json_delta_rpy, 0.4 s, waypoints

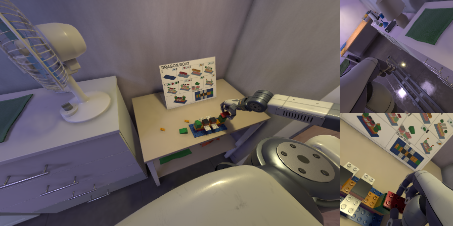R 343 -539 94, -1 0 -100, 97 -25 -1, 16, tips 16 25 107, 18 67 108, 6 45 63, -10 43 56, -22 42 51. L 323 242 522, -5 4 -100, -45 -89 -2, 96, tips 15 12 123, 21 -106 124, 4 -106 125, -13 -107 122, -28 -104 102. Base. Head -29 48. Camera 119 -38 601, 58 -33 -74, -49 -87 0

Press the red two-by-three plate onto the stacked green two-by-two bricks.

{"right": {"position": {"x": -1.4, "y": -0.3, "z": -10.3}, "rotation": {"roll": 0.1, "pitch": -0.4, "yaw": -1.2}, "grip": 0.01, "thumb": {"thumb_x": -0.6, "thumb_y": 2.8, "thumb_z": -2.0}, "index": {"index_x": 0.8, "index_y": -6.9, "index_z": -2.9}, "middle": {"middle_x": 0.0, "middle_y": 0.0, "middle_z": -0.1}, "ring": {"ring_x": -0.1, "ring_y": 0.2, "ring_z": -0.2}, "little": {"little_x": 0.3, "little_y": 0.0, "little_z": -0.1}}, "left": {"position": {"x": 0.1, "y": -0.1, "z": 0.0}}, "head": {"pan": 0.1, "tilt": 0.0}}
